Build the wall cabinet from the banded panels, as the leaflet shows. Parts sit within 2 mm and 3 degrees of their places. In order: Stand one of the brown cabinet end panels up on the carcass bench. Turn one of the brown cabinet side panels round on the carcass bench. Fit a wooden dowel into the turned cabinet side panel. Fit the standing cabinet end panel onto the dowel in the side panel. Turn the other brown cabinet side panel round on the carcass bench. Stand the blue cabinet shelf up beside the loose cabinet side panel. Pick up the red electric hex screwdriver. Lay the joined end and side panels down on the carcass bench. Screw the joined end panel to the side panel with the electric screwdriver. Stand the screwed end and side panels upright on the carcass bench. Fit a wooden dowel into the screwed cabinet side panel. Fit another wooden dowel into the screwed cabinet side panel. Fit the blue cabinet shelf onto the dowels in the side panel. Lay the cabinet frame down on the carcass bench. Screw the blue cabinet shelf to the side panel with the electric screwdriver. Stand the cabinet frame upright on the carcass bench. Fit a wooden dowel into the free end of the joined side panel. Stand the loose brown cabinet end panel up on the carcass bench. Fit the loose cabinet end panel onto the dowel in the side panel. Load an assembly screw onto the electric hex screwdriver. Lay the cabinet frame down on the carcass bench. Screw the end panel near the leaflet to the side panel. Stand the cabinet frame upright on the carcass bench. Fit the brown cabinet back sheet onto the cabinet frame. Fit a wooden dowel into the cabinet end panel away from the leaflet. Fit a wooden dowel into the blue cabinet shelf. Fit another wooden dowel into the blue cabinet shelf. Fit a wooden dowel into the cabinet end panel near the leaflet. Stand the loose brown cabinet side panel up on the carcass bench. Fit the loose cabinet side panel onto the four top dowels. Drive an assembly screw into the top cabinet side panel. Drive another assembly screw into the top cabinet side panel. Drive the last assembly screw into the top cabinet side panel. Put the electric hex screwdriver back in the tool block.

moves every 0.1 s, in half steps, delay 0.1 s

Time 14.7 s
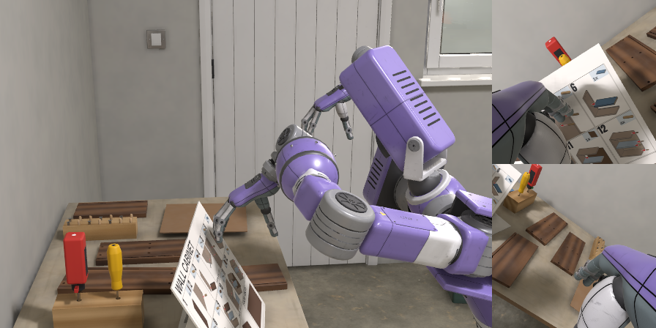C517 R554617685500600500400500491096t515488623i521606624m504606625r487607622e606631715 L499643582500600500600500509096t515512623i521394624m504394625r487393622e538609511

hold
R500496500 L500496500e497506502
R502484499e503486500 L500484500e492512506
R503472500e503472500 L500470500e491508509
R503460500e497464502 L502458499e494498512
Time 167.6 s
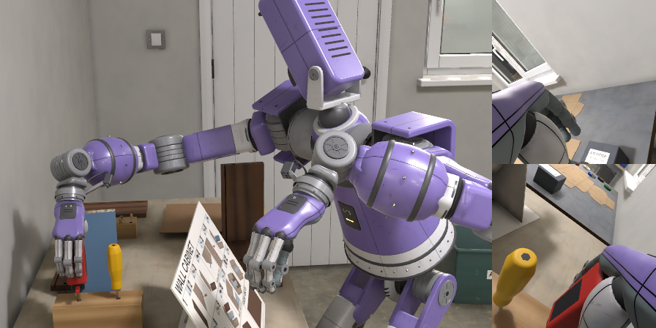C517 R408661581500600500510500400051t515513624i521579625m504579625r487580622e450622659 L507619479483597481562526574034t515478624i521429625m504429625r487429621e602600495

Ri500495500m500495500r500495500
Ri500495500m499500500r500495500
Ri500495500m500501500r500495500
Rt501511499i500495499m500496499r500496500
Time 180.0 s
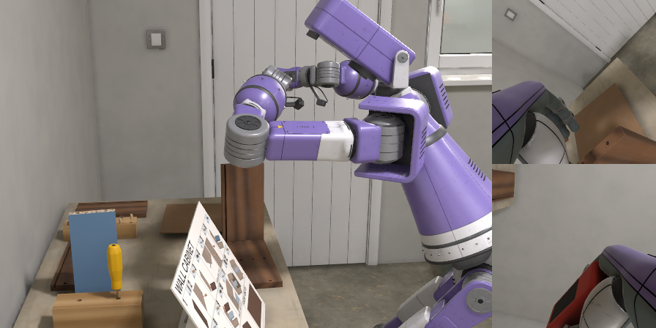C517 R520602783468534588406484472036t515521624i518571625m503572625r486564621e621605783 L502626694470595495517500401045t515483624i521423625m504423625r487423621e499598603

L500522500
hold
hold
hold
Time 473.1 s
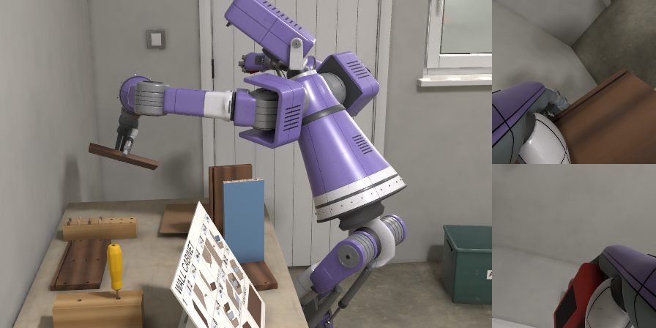C517 R506602872493534594401484499033t500521622i524565625m507574626r486566621e594626845 L399657782475586456523461411096t515518620i522387620m504388623r488388619e434595708

L518464535473494521500e523472583
L514476520476492525500e521478563
L509484507479490528500
L503492491483490531500
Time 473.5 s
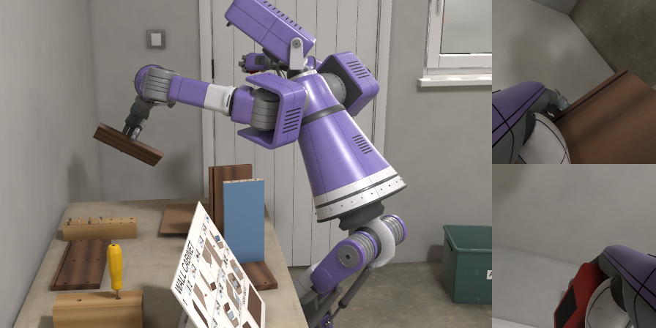C517 R506602872493534594401484499033t500521622i524565625m507574626r486566621e594626845 L402650787465570438536449422096t515518620i522387620m504388623r488388619e439589725

L499504480487490531500
L495512472489490532500
L494514468491490532500
L494514467491488532500
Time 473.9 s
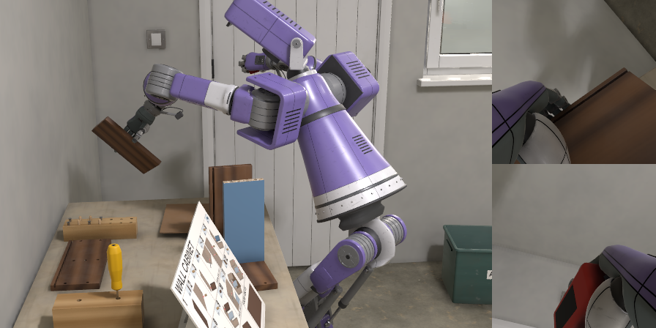C517 R506602872493534594401484499033t500521622i524565625m507574626r486566621e594626845 L401650782455553428555453431096t515518620i522387620m504388623r488388619e441588730

L494514467491488532500t497482504i500512504r500508502
L494516465492490534500
L492516465492490534500
L492516465490488534500e507514517
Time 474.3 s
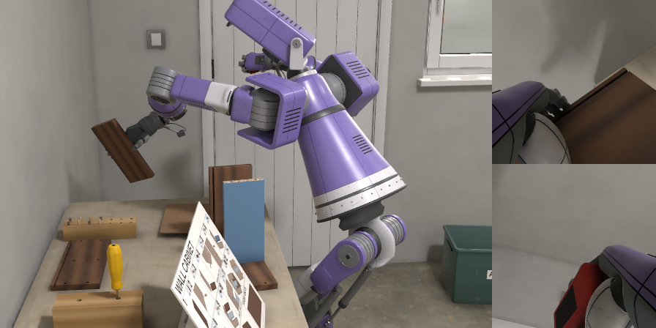C517 R506602872493534594401484499033t500521622i524565625m507574626r486566621e594626845 L399653774450537422571465439096t515518620i522387620m504388623r488389619e441590731

L492516467489488532500
L492516467491488532500
L492516465492488534500
L492514465490490534500
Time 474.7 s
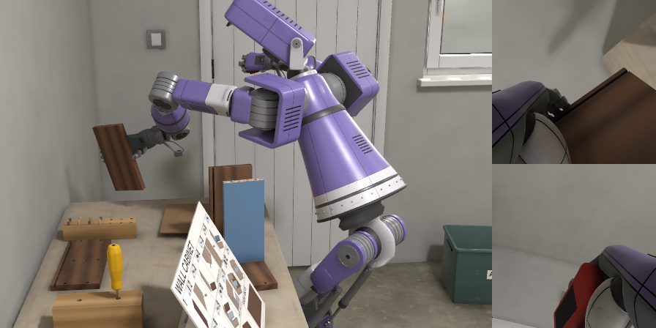C517 R506602872493534594401484499033t500521622i524565625m507574626r486566621e594626845 L397656766451518415583481448096t516518620i522387620m504389623r488389619e442595735

L492518465489490532500t495482504r500507502
L493534471492490526500
L494548479495492519500
L496548489496496511500
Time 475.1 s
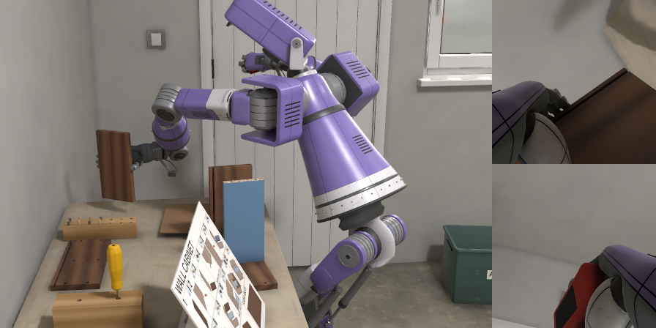C517 R506602872493534594401484499033t500521622i524565625m507574626r486566621e594626845 L395662759455502411589498455096t516518620i522388620m504389623r488389619e444605738

L499536496499500504500e506542501
L502520500
hold
hold
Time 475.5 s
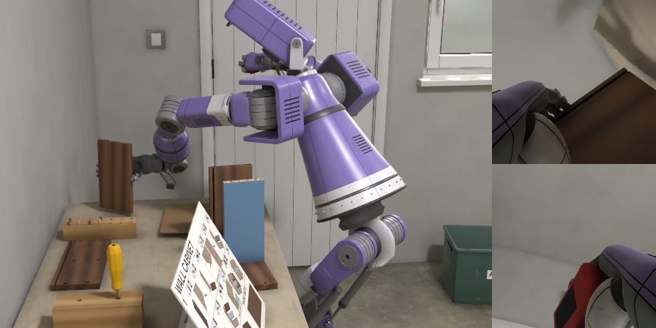C517 R506602872493534594401484499033t500521622i524565625m507574626r486566621e594626845 L395668758456499410590500456096t516518620i522388620m504389623r488389619e445614739

Lt494483504r501507502
E502500
E518497
E547491
E581483
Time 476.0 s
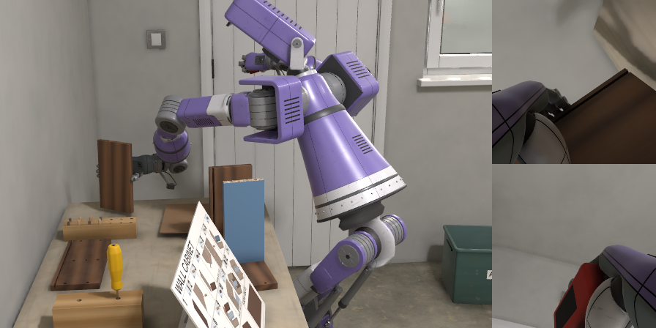C517 R506602872493534594401484499033t500521622i524565625m507574626r486566621e594626845 L395668758456500410590500456096t514519619i522388620m504389623r488389619e445614739

E609477
E625474
E625474
E609478
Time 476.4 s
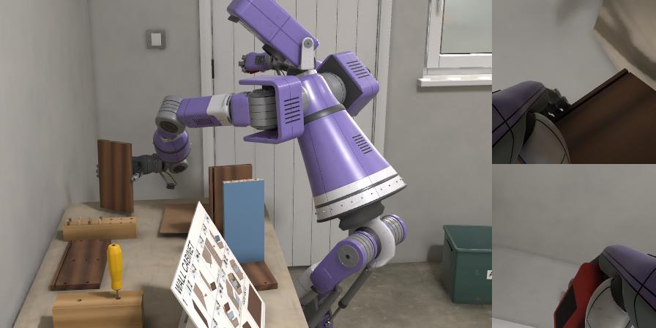C517 R506602872493534594401484499033t500521622i524565625m507574626r486566621e594626845 L395668758456500410590500456096t514519619i522388620m504389623r488389619e445614739

Lt497483504i499511503m500511502r500508503 E578484
hold
hold
hold
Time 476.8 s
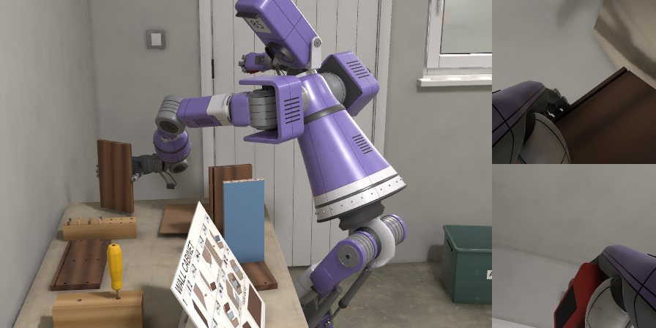C517 R506602872493534594401484499033t500521622i524565625m507574626r486566621e594626845 L395668758456500410590500456096t515519619i521388620m504389623r488389620e445614739

Lr500509503
hold
hold
hold
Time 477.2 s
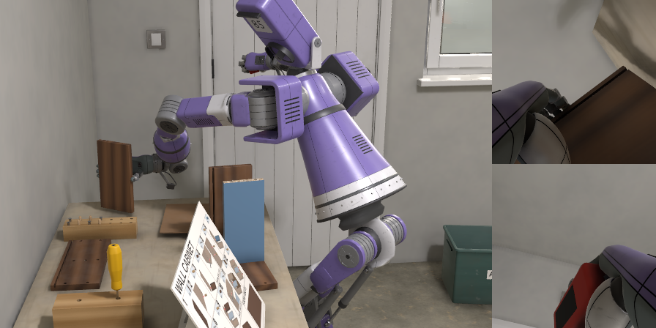C517 R506602872493534594401484499033t500521622i524565625m507574626r486566621e594626845 L395668758456500410590500456096t515519619i521388620m504389623r488390620e445614739

L501504498498500499500
L501508498497500498500
L501510498495500496500
L501508498
hold
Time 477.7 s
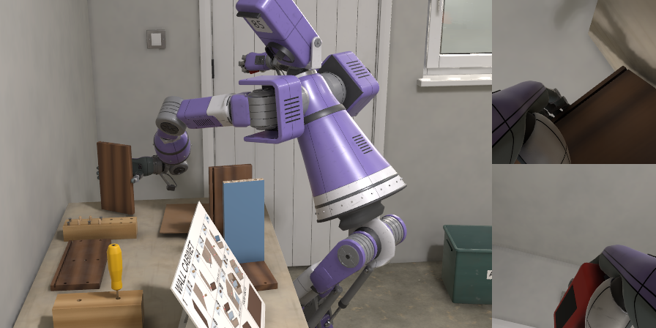C517 R506602872493534594401484499033t500521622i524565625m507574626r486566621e594626845 L395670758456498410590498456096t516519619i521388620m504389623r488390620e446615739

hold
hold
L502500501
L502504501497502500500
L502508501t495483504i501511504r500510503e501514496
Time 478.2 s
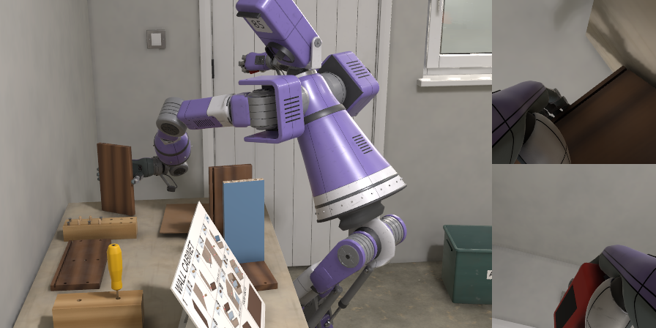C517 R506602872493534594401484499033t500521622i524565625m507574626r486566621e594626845 L395671758455498410590497456096t516519619i521388620m504389623r488390620e446616740

L500508500e499518492
L500506500e499512494
L500498500e500496503
hold
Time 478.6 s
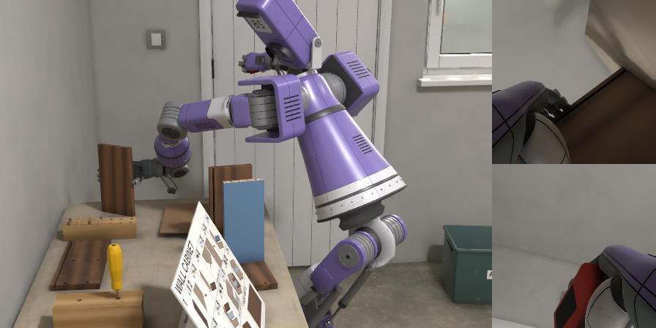C517 R506602872493534594401484499033t500521622i524565625m507574626r486566621e594626845 L395672758455497411589497455096t514519619i521388620m504389624r487390621e446618739

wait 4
L498500499t497490503i500506502m500506501r500506502
Lt500498500i500501500m500501500r500501500
Lt500501500i500499500m500499500r500499500
L500500500t500501499i500498499m500498499r500499499
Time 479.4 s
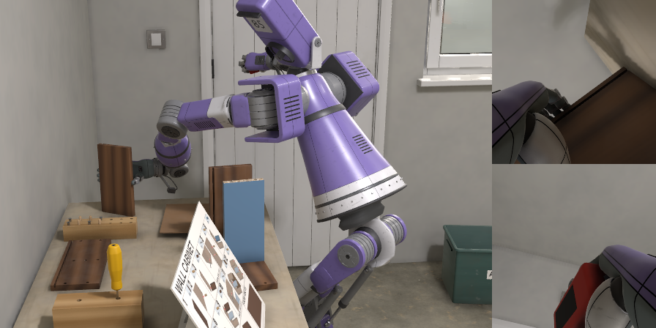C517 R506602872493534594401484499033t500521622i524565625m507574626r486566621e594625845 L395672758455497411589497455096t515520619i521388620m504389623r488389620e446618739

Lt499502499i500498499r500498499
Lt498502498i500498498m500498498r500498498
Lt499506495i500493494m500491493r500490493
Lt499508495i500491494m500490492r500489492
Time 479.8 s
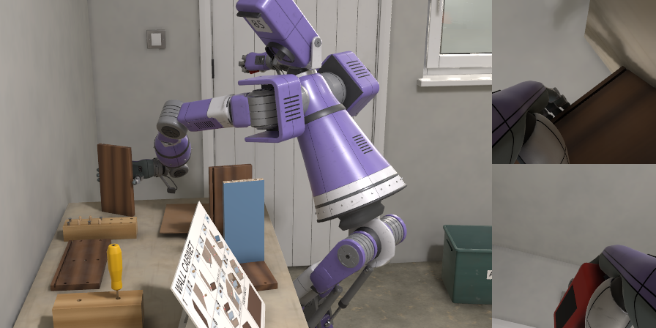C517 R506602872493534594401484499033t500521622i524565625m507574626r486566621e594625845 L395672758455497411589497455096t514523617i521385618m504386622r487386618e446618739

Lt499505496i500494496m500492494r500491493
Lt501502498
Lt501500500r500499499
hold
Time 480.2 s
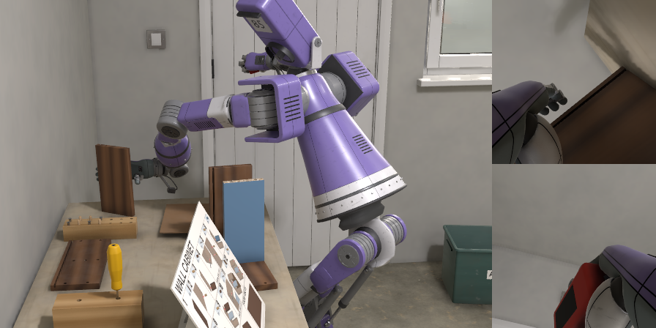C517 R506602872493534594401484499033t500521622i524565625m507574626r486566621e594625845 L395672758455497411589497455096t514530612i521377613m504376614r487376610e446618739

hold
hold
hold
hold
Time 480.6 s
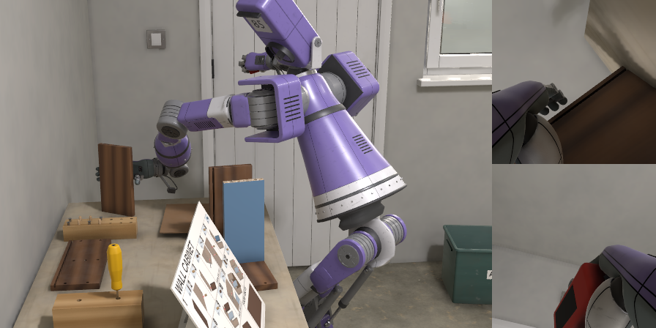C517 R506602872493534594401484499033t500521622i524565625m507574626r486566621e594625845 L395672758455497411589497455096t515530613i521377613m504376614r487376610e446618739

hold
hold
hold
hold
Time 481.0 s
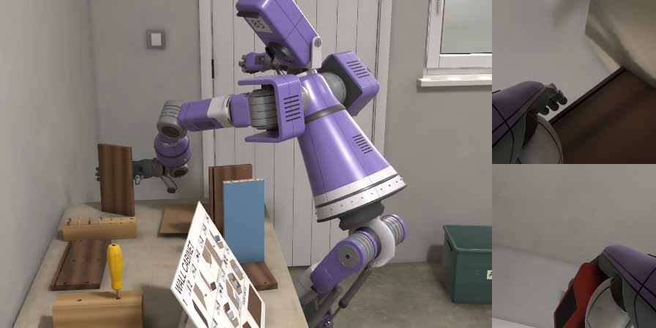C517 R506602872493534594401484499033t500521622i524565625m507574626r486566621e594625845 L395672758455497411589497455096t515530613i521377613m504376614r487376610e446618739

hold
hold
hold
Rt515550476m498480492
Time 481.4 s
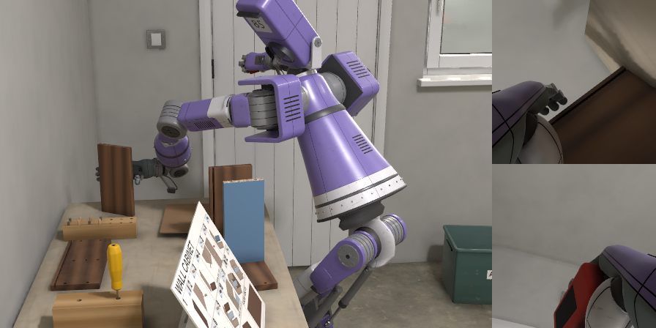C517 R506602872493534594401484499033t500521622i524565625m507574626r486566621e594625845 L395672758455497411589497455096t515530613i521377613m504376614r487376610e446618739

hold
hold
hold
L509500517
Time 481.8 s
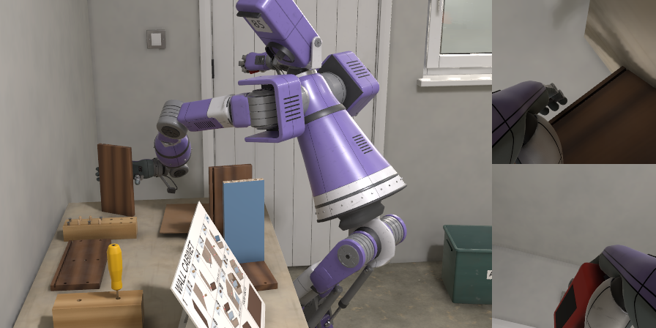C517 R506602872493534594401484499034t501521622i524566625m506574626r486566621e594625845 L395672758455497411589497455096t515530613i521377613m504376614r487376610e446618739

L518500535e514520514
L523494542e516524515
L523482542e515512517
L520456536
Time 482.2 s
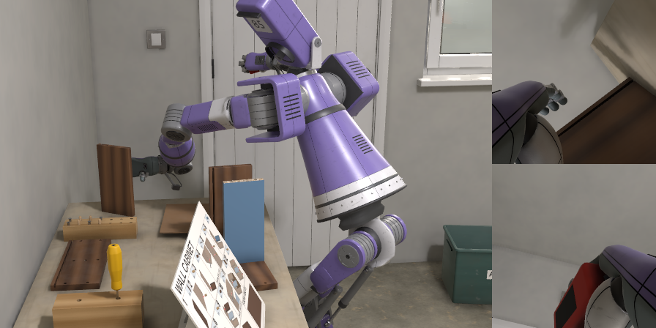C517 R506602872493534594401484499034t501521622i524566625m506574626r486566621e594626845 L399670766455497411589497455096t515530613i521377613m504376614r487376610e448621742

L514436527
L509440517
L506458512e500462510
L502480504e501476508
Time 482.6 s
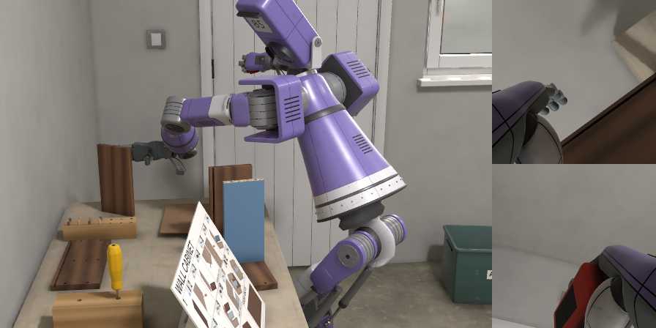C517 R506602872493534594401484499034t501521622i524566625m506574626r486566621e594625845 L402659771455497411589497455096t515530613i521377613m504376614r487376610e448615743

Le500490503
L500500500
hold
hold
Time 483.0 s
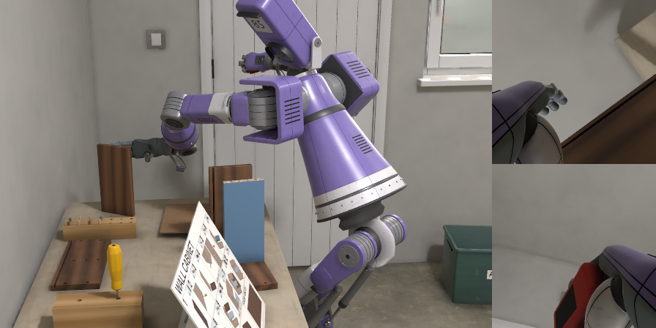C517 R506602872493534594401484499034t501521622i524566625m506574626r486566621e594626845 L402657772455497411589497455096t515530613i521377613m504376614r487376610e448612745

Lt500498501i500502502m500501500
Rt514550477 Lt500493505i500507507m500505504r500503502
Lt502488508i500513510m500511508r500509506
Lt500486508i500515508m500514509r500514509
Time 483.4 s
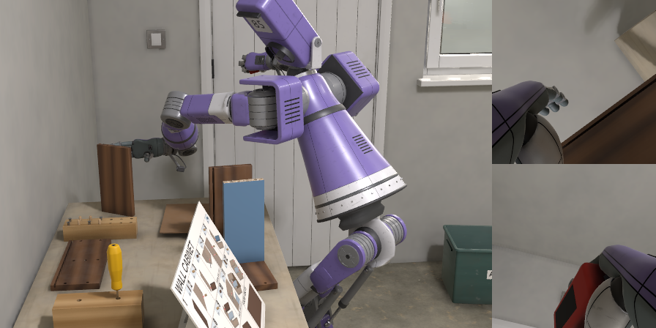C517 R506602872493534594401484499034t501521622i524566625m506574626r486566621e594626845 L402657772455497411589497455096t515526616i521381617m504379617r487378612e449612745

Lt502489505i500511505m500512507r500509507
Lt499494503r500509505
hold
hold
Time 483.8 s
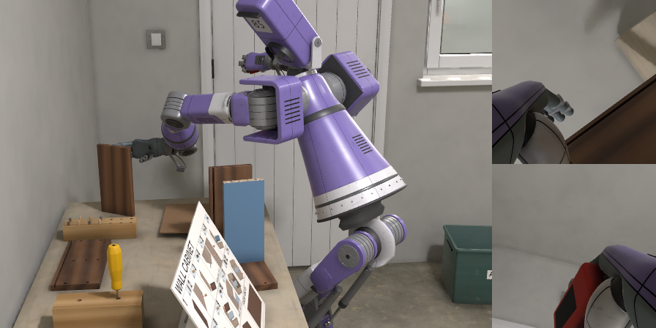C517 R506602872493534594401484499034t501521622i524566625m506574626r486566621e594626845 L402657772455497411589497455096t516513623i521394624m504393625r487391621e449612745

hold
hold
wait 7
L501490508503504493500t500493501i500506501m500502500r500503500
L501482518505510484500t500488501i500512501m500508500r500509500
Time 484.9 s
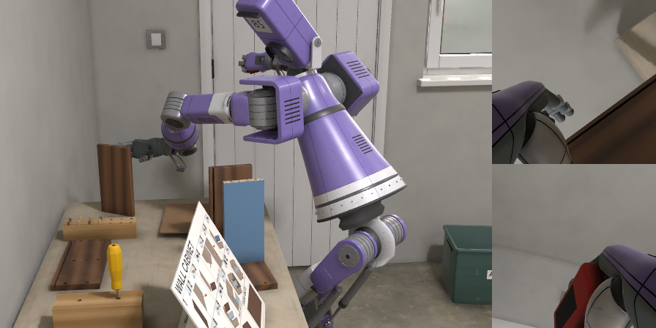C517 R506602872493534594401484499034t501521622i524566625m506574626r486566621e594626845 L402657772455497411589497455096t515512623i521394624m504393625r487393621e449612745

Rt513550477 L500474526507516478500t500484501i500515501m500512500r500513500
L499472530507518475500t500487500i500512500m500512500r500513500
L499468533507520472500t500487500i500512500m500512500r500513500
L499468533508520471500t500487500i500511500m500512500r500513500
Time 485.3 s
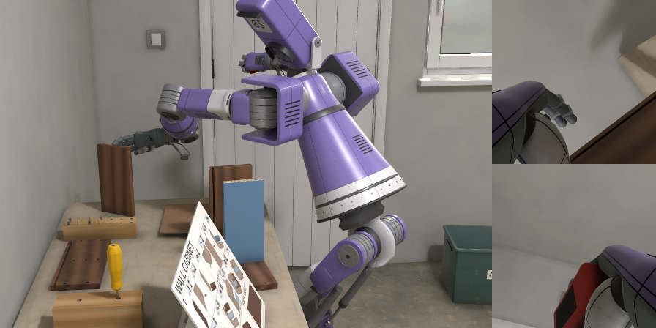C517 R506602872493534594401484499033t500521622i524565625m506574626r486566621e594626845 L402652778446509416582486445073t515496624i521411626m504405625r488407621e446604742

L499468533508520471500t500493500i500505500m500512500r500512500
L499468533508520471500t500496500i500505500m500510500r500505500
L499468533508520471500t500498500m500505500r500504500
L498466534508520471500t500496500i500503500m500501500e493466479
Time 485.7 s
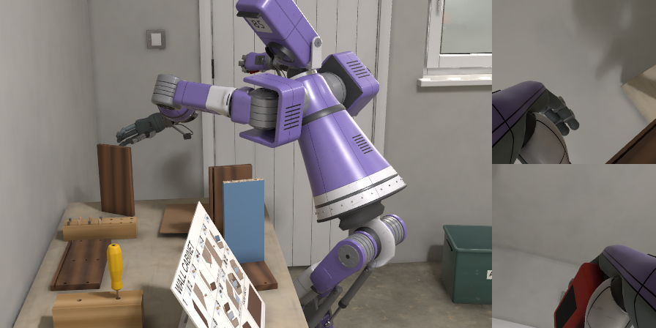C517 R506602872493534594401484499033t500521622i524565625m506574626r486566621e594626845 L401646785438527427568472432050t515485624i521420626m504420625r488421621e443596736

L498468532508518471500t501482497i499510498m500504499e495470483
L498468532510518472500t500498500i500503500m500502500e495474481
L499470530510520472500t500504500i500498500
L498468529508520471500
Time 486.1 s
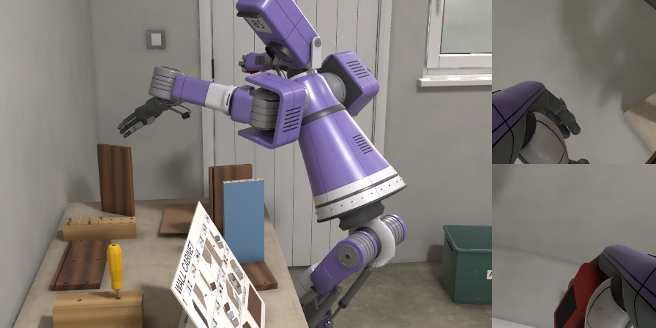C517 R506602872493534594401484499033t500521622i524565625m506574626r486566621e594625845 L401640793436545438550464421033t515474623i521428625m504424625r488423621e441589732

L495470519508520471500
L494474508510520472500
L492478494510520472500
L491480483510520472500
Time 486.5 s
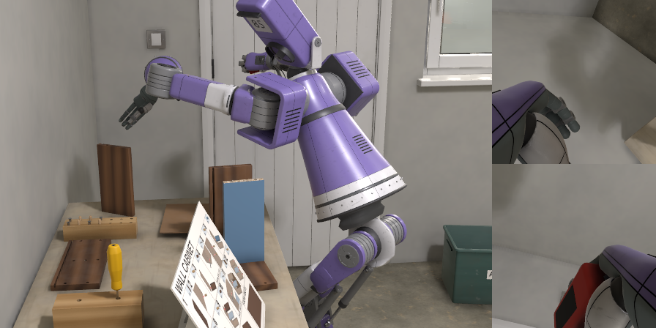C517 R506602872493534594401484499033t500521622i524565625m506574626r486566621e594625845 L400634798439563452528460413044t515482624i521423625m504424625r488423621e440587727

L489484468510520472500
L490488458510520472500
L490490451510520472500
L488490447510520472500
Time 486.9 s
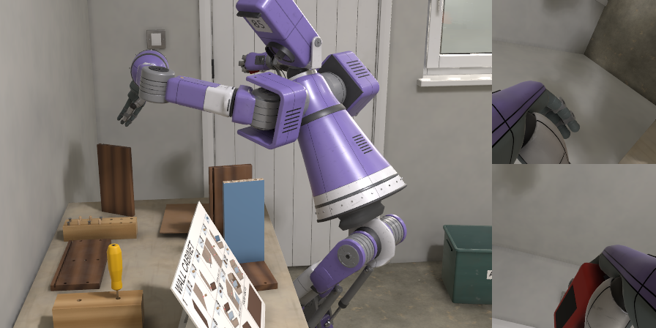C517 R506602872493534594401484499033t500521622i524565625m506574626r486566621e594625845 L399631793448578466506463407044t515483624i521423625m504424625r488423621e436587715

L487490443510520472500
L487490443510520472500
L487492446510520472500
L486490448510520472500e498508468
